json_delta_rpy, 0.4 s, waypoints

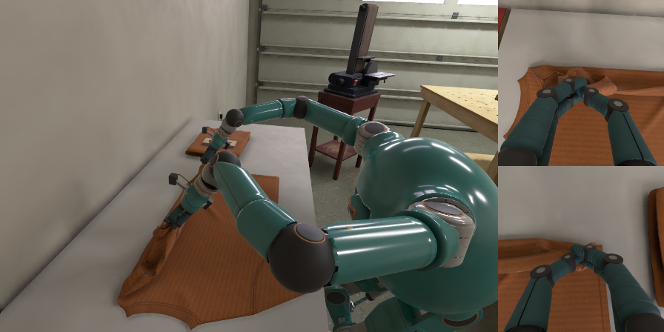R 717 -294 84, 54 0 -84, 0 -100 0, 0, tips 0 -4 144, 12 -6 142, -12 8 146. L 676 151 137, 63 1 -78, 0 -100 -1, 0, tips 0 1 144, 12 0 146, -12 0 145. Base. Camera 412 673 622, 10 -87 -49, -99 -14 4

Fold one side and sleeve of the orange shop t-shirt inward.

{"right": {"position": {"x": 25.9, "y": -0.5, "z": 0.7}, "rotation": {"roll": 0.0, "pitch": -0.2, "yaw": 0.0}, "thumb": {"thumb_x": 0.0, "thumb_y": 23.5, "thumb_z": -15.3}, "index": {"index_x": 0.0, "index_y": -12.3, "index_z": -7.8}, "middle": {"middle_x": 0.0, "middle_y": -20.1, "middle_z": -10.1}}, "left": {"position": {"x": 25.6, "y": -0.3, "z": 0.0}, "rotation": {"roll": 0.0, "pitch": -0.2, "yaw": -0.1}, "thumb": {"thumb_x": 0.0, "thumb_y": -9.4, "thumb_z": -5.1}, "index": {"index_x": 0.0, "index_y": 9.6, "index_z": -5.2}, "middle": {"middle_x": 0.0, "middle_y": 7.7, "middle_z": -4.0}}, "base": {"forward": -27.3, "left": 0.0, "turn_left": -0.1}}
